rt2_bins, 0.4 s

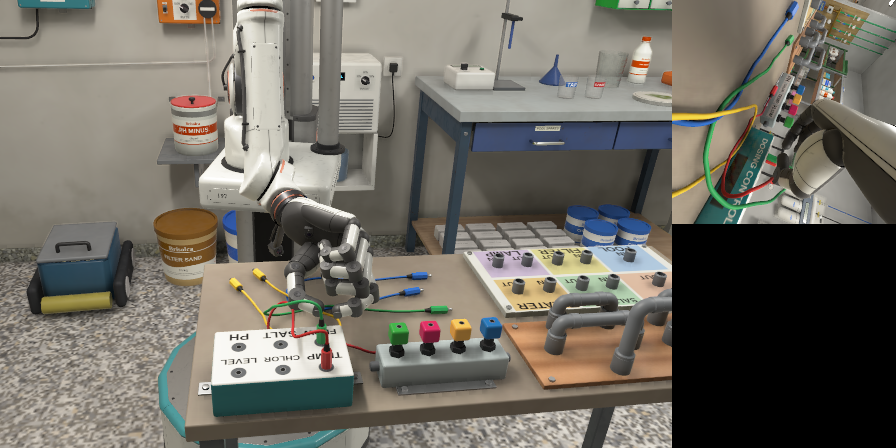R 680 230 83, 95 -2 -32, 2 100 1, 0, tips 24 51 155, 26 83 157, 9 62 105, -14 57 93, -30 56 85. Base. Camera 1348 288 547, -90 -7 -43, -9 100 3

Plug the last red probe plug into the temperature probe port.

0 108 135 133 151 167 117 255 128 130 126 128 124 127 128 128 127 128 128 127 128 128 127 128 128 128
